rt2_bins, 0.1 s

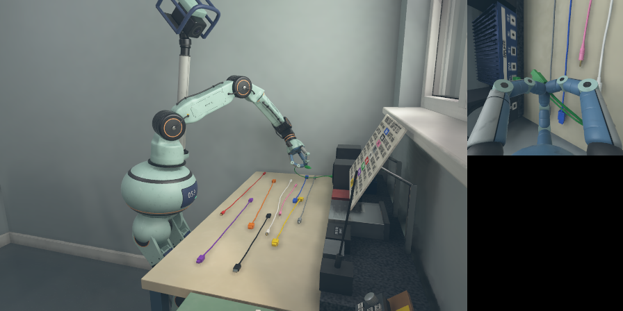R 520 367 89, 52 -39 -76, -62 44 -65, 1, tips 0 -6 131, 9 4 132, -9 3 132. Base. Camera 692 -1206 487, -32 92 -21, 95 32 -3

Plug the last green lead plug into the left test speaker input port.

0 136 143 127 126 127 150 255 128 128 128 128 128 128 128 128 128 128 128 128
